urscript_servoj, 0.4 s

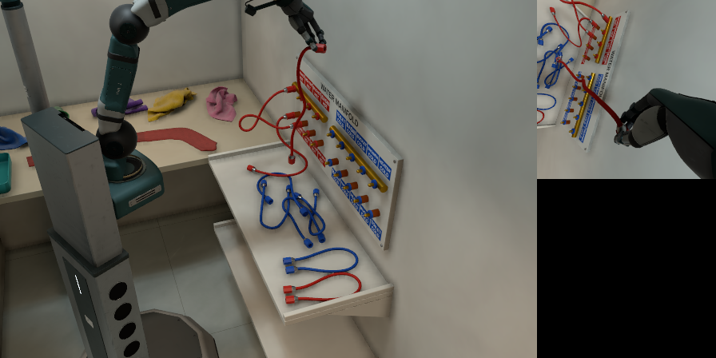R joints 39 8 67 64 -72, 471 -371 1461, -7 -69 -73, 93 23 -30, 14, tips 12 32 126, 22 59 127, 4 62 129. Torso joints 718. Base. Camera -600 -1247 2046, 58 56 -59, 70 -72 0
servoj([0.6848, 0.1439, 1.1772, 1.1115, -1.2625])
rq_move(217)
set_thumb([0.012, 0.032, 0.126])
set_index([0.022, 0.059, 0.127])
set_middle([0.004, 0.062, 0.129])
set_torso([0.718])
set_base([0.000, 0.000, 0.0000])

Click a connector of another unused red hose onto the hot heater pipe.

servoj([0.6852, 0.1441, 1.1761, 1.1130, -1.2627])
rq_move(254)
set_thumb([0.014, 0.063, 0.115])
set_index([0.021, 0.046, 0.122])
set_middle([0.005, 0.046, 0.122])
set_base([0.000, 0.000, -0.0001])
